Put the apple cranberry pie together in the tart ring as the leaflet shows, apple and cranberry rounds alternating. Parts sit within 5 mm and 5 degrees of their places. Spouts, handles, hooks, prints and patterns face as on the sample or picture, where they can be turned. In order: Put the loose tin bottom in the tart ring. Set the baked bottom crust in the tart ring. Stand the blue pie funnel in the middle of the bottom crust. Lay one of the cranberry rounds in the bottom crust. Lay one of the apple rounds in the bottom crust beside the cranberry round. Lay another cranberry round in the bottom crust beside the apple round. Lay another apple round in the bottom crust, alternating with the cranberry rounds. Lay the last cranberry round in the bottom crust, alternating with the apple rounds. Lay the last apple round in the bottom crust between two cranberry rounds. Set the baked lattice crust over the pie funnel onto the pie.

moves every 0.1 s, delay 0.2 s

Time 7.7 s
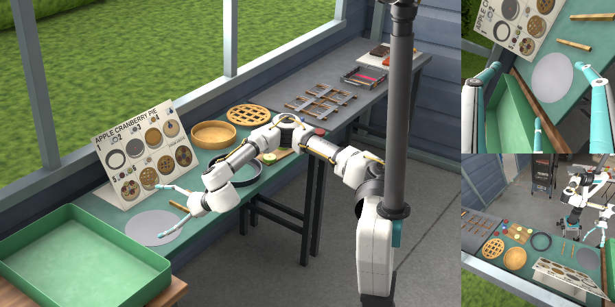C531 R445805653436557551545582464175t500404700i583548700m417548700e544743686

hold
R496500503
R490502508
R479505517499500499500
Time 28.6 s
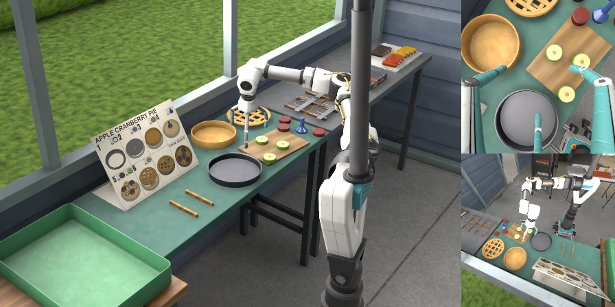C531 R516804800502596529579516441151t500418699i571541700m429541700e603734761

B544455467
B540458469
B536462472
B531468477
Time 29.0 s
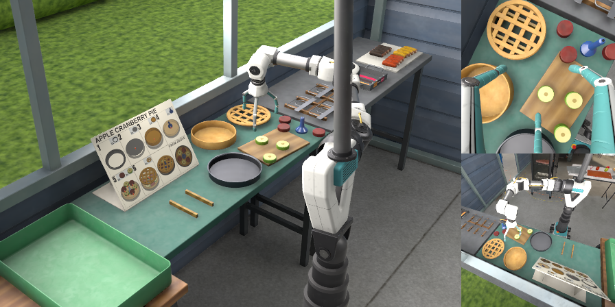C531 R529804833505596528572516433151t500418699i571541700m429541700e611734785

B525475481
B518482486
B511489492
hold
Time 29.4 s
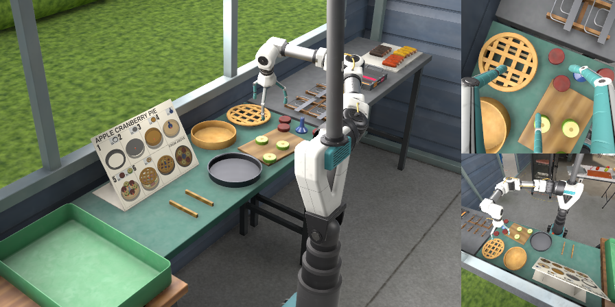C531 R540804854507596528568516428151t500418699i571541700m429541700e617734799

hold
hold
hold
hold
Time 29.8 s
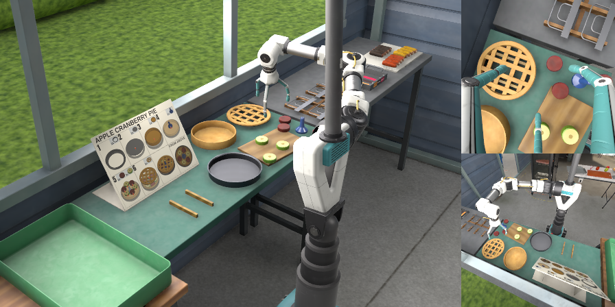C531 R540804856508596528567516428151t500418699i571541700m429541700e617734800

hold
hold
hold
hold
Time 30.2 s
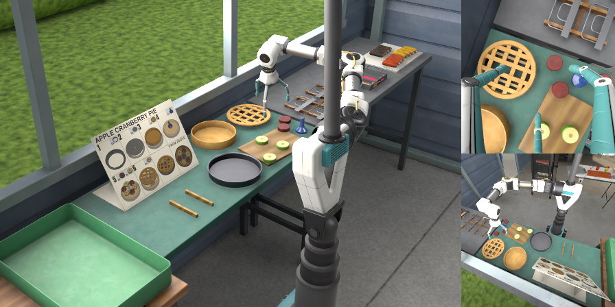C531 R541804856508596528567516428151t500418699i571541700m429541700e617734800

R499498498
R493499495499499500500
R484500492498499500500
R470502486496498501500
R458503482495497501500
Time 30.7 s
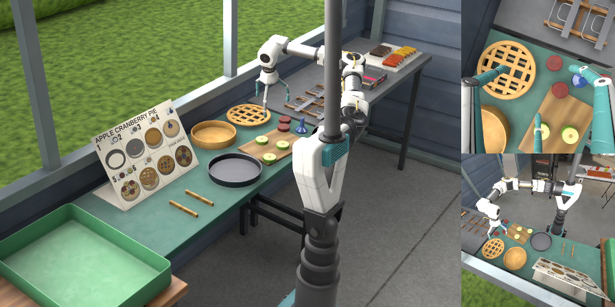C531 R540804856507596528567516428151t500418699i571541700m429541700e616734800

R447504477494496502500
R441504474493495502500
R437505473492495502500
R436505472492495502500
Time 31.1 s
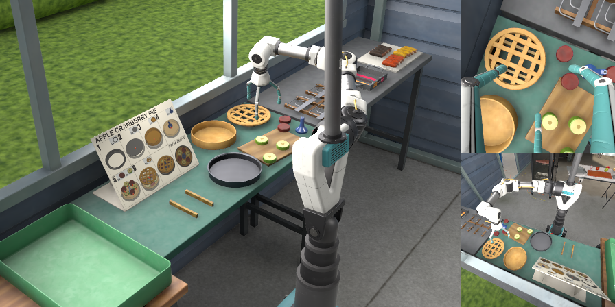C531 R526806850506597522570512429151t500418699i571541700m429541700e603734802

R436505473492495502500
R436505473492495502500e440506493
R437506473492495502500e439508490
R437506473492495502500e438509486
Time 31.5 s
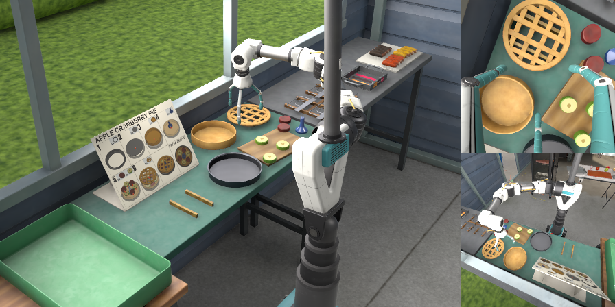C531 R504808840503599513573507433151t500418699i571541700m429541700e584735800

R441511474493496502500
R447516477493496502500
R463520483
R479520490
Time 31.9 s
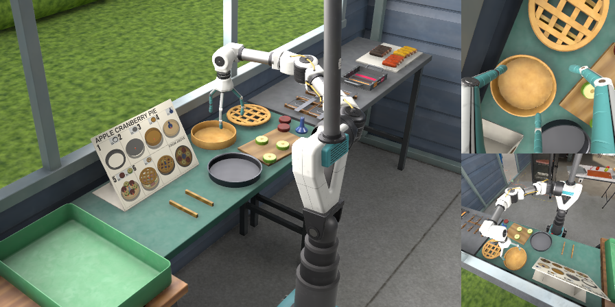C531 R484811831501600504577501436151t500418699i571541700m429541700e564738795

R492513495
hold
hold
hold
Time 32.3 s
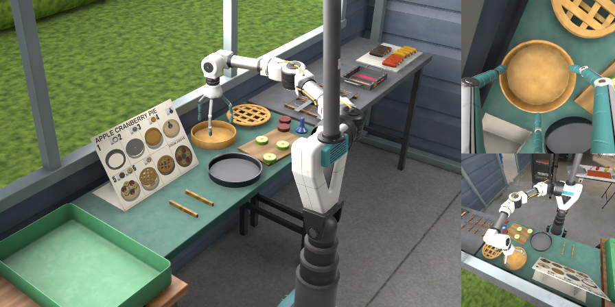C531 R476817828500600500578500437151t500418699i571541700m429541700e559741793

hold
R500505498500499500500
R500513498
R500524497
R500531498
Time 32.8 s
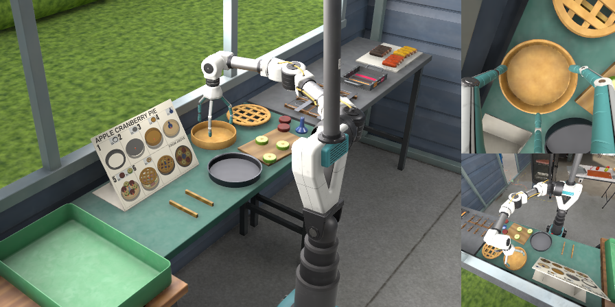C531 R476819828500600500578500438151t500418699i571541700m429541700e559742793

R501528498
R500521498
R501511498500500501500
Rt500497500i503502500m497502500
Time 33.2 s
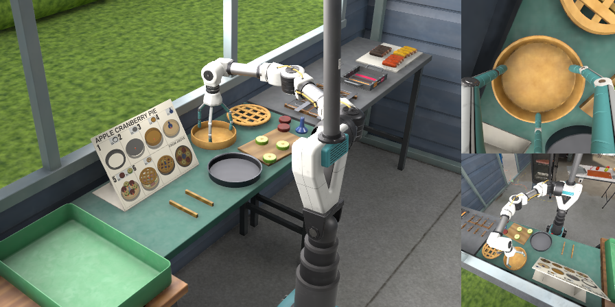C531 R476828828500600500579500438151t500418699i571541700m429541700e559747794

Rt500491500i507504500m492504500
Rt500487500i512507500m488507500
Rt500490500i509505500
Rt500493499i507504499m492505498
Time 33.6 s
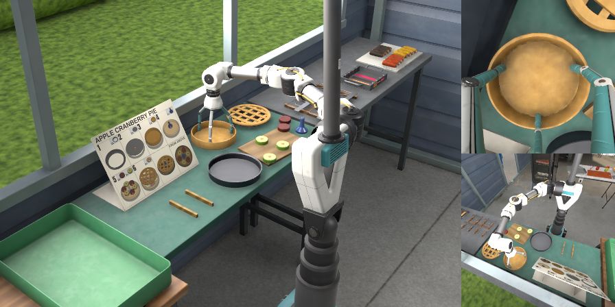C531 R476830828499600500579501438164t500411699i577544700m424544700e559748794

Rt500492498i508505497m491506497
Rt500491497i509506496m490507496
Rt500490497i510507496m488507496
Rt500489497i512508496m487508495
Rt500488496i513508495m486509494
Rt500487495i514509494m485510493
Rt500486495i516510493m484511493
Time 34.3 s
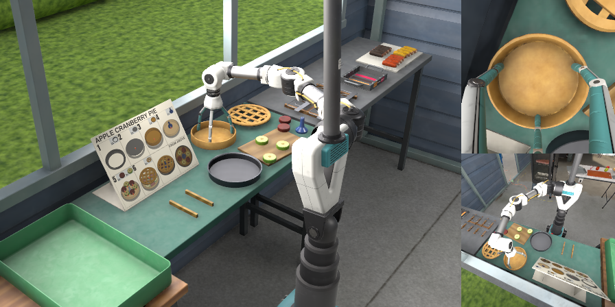C531 R476830828499600500579501438166t500409702i577544702m423543702e559748794

Rt500485494i517511492m483512492
R500497499t500484494i518511492m482513491
R500492499t500483493i519512491m480514490
R500480498t500482493i520513490m479515490
R501463496500500500500t500481492i522514489m478516489
R505457484t500480492i523514489m477517488
R512464465t500478491i524515488m476518487
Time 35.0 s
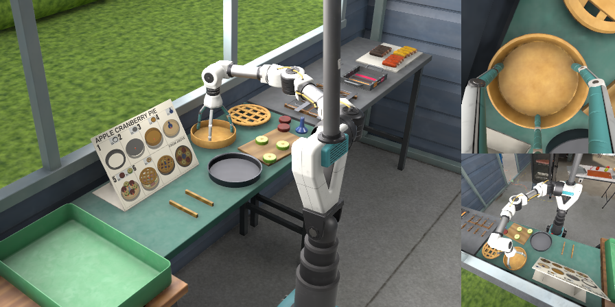C531 R476825828500600500579500438166t500409702i577544702m423543702e560745794

R518478447t500477491i525516487m475519486
R522488435t500476490i526517486m473519485
R523494431t500475490i528517486m472520485e530490509
R524497429t500475489i529518485m471521484
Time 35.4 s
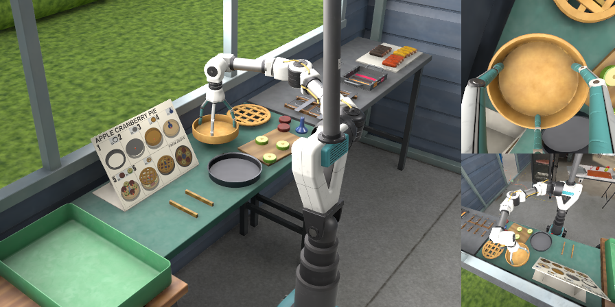C531 R480816814499600501579501438166t500409701i577544702m423543702e569740797

R524498429i530519484m470522483
R524498428t500475489i531520483m469523482
R524498429t500474489i532521482m467524481
R524498428499500499500i533521482m466524481
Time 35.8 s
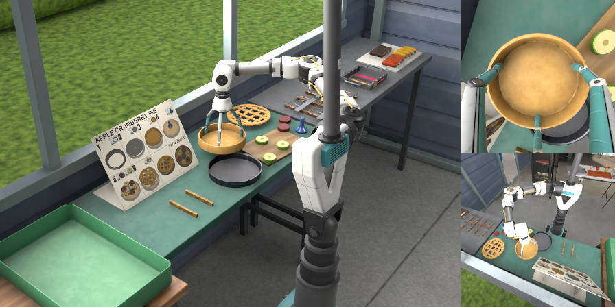C531 R488816791499600501578501438166t500409701i577544702m423544702e577737799

R523499430i534522481m465525480
R522500433i535522480m464525479
R518504444i537522480m463526479
R513509461i538523479m463526478e498501500
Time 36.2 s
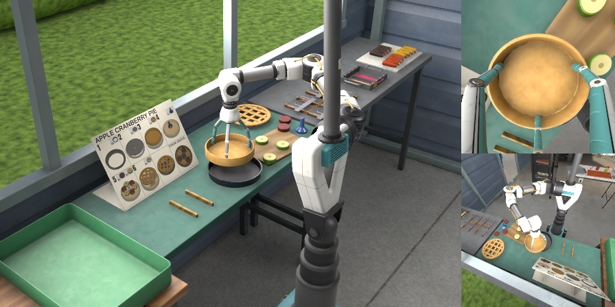C531 R496816769500600501578501438166t500410702i577545702m423544702e579736800

R508511478i538523478m462526477
Ri538522477m461526475
Ri539522476m461525475
Ri540523476
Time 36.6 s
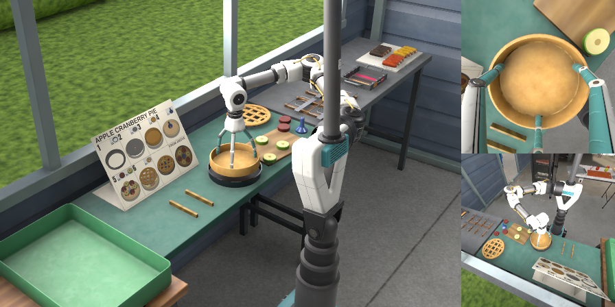C531 R500819759500600500578500438166t500411702i577546702m423546702e578736799

R500499498i541523476
Rm460525476
hold
R500503499
R500509499i541522476
R500517499m459524476
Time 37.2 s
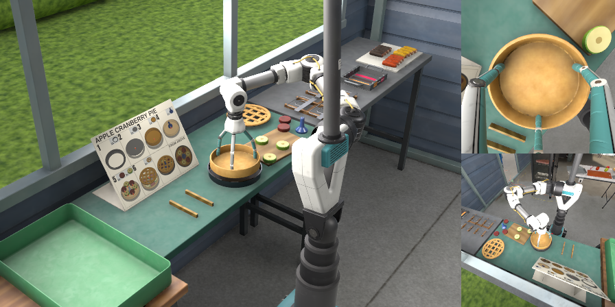C531 R500820758500600500578500438166t500411702i578546701m423546702e577736799

R499521499
R499519499
R499514499
R500508498m459524476
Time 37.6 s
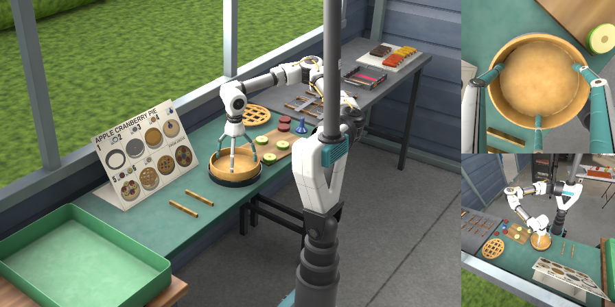C531 R500826759500600500578500438166t500411702i578546701m423546702e577739799

hold
hold
Rm459524476
hold
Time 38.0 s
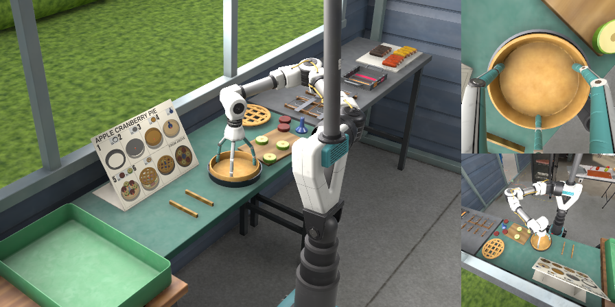C531 R499829759499600500578501438166t500411702i578546701m423545702e577740800

Rt500486494i521511490m478512489
Rt500499497i502500497m497501496
Rt500498498i504501498m495502498
Rt500505501i492495502m507495502
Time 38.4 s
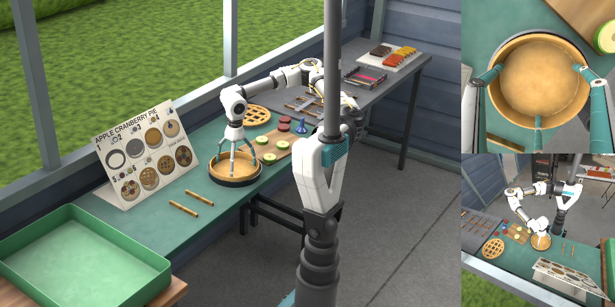C531 R499829759499600500578501438166t500411701i577545701m423545701e577740800

Rt500515503i481488504m519489504
Rt500519503i475485504m525485504
Rt500514502i481489502m519489502
Rt500491497i513508496m488507496
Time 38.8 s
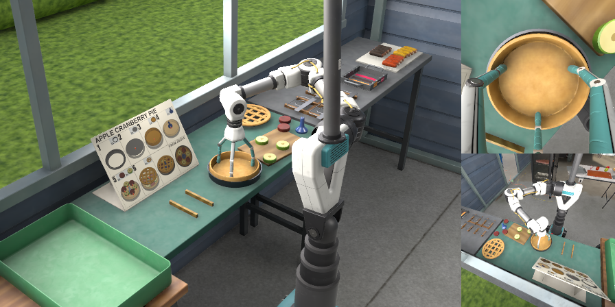C531 R499829759500600500578500438130t500425703i560534704m440535704e576741800

Rm481511494
Rt500489497m481511495
Rm494504498
R500493499
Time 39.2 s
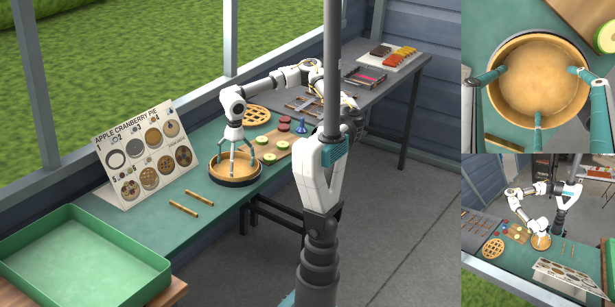C531 R499829759500600500578500438154t500416700i571541700m428542699e576741800

R500486499m501499501
R500470499
R502454499m502499501
R510447507501500501500t500506500i495497500m506497500
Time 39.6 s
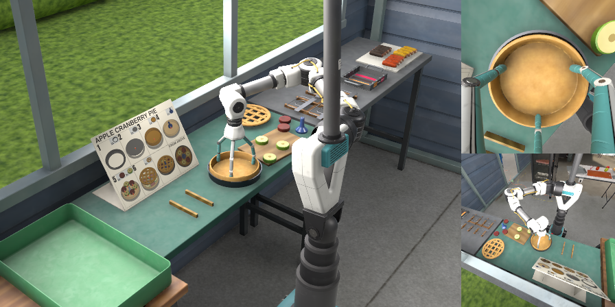C531 R499825759500600500578500438155t500416700i573542700m427542700e577739799

R522449518502500503500t500511500i490494500m510495500
R536464531504500504500t500511500i490494500m509495500
R545479540504500505500t500511500i490494500m509494500e569497506
R551491545505500506500t500511500i490494500m510494500
